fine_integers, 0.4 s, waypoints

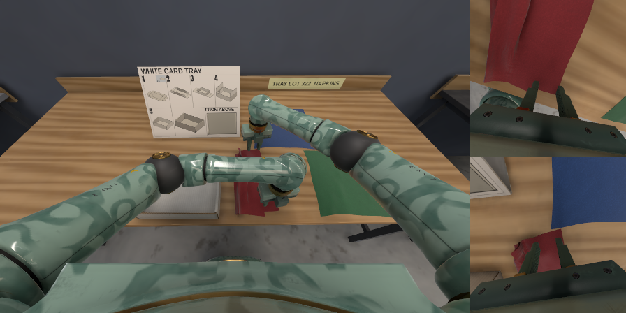R 570 -82 38, 0 2 -100, 16 -99 -2, 32. L 328 -127 36, -1 0 -100, 17 -98 -1, 35. Base. Head 0 54. Camera 137 0 571, 58 0 -81, 0 -100 0
56964,-8227,3798,-31148,-2482,-2,3240,32752,-12683,3635,-31250,-2744,108,3498,0,0,0,12,9478

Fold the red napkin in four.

56664,-9136,1383,-31196,-2487,-24,2940,32289,-13106,1394,-31281,-2260,118,3043,-4,-20,-3,10,9478
